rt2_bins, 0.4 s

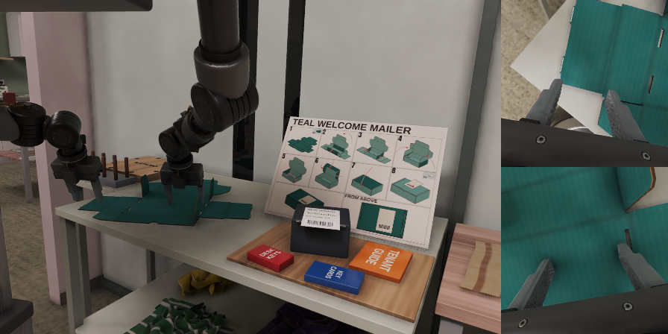R 593 -54 17, 38 3 -92, 9 -100 0, 82. L 480 186 45, 39 3 -92, 9 -100 0, 55. Base. Camera -385 -404 350, 96 16 -22, 17 -99 3

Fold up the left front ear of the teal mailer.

0 128 128 128 128 128 128 66 118 129 107 129 130 129 127 128 128 128
